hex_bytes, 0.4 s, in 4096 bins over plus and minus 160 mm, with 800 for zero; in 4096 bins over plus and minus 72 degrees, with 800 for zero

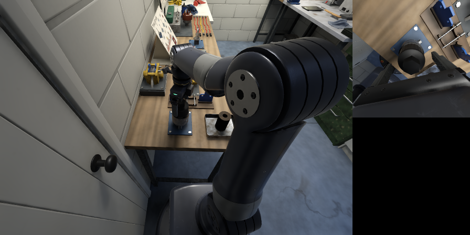R 21 458 438, 0 100 0, 43 0 90, 106. Base. Camera 597, 0 78 62, 100 0 0

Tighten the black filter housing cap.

7FA7F84BC800800800000800800800
